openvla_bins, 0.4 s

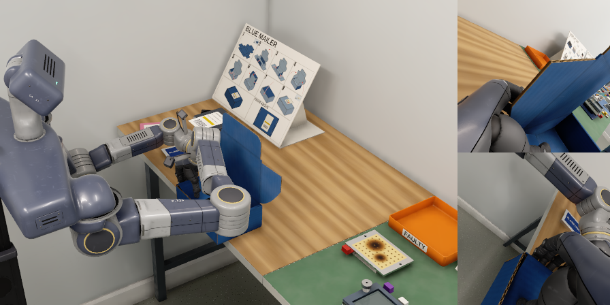R -111 103 2017, 11 85 52, -54 -39 75, 53, tips 14 12 124, 21 80 126, 4 80 125, -13 81 122, -28 83 109. L -16 53 2048, 26 70 -67, -96 14 -22, 47, tips 15 -16 124, 21 -77 126, 4 -78 125, -12 -79 121, -28 -80 109. Base. Camera 1221, 0 -85 -53

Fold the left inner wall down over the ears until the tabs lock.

129 131 130 141 123 134 142 129 129 129 128 128 128 128 128 128 128 128 128 128 128 128 128 128 128 128 128 128 125 128 128 128 128 128 128 128 128 128 128 128 128 128 128 128 128 128 128
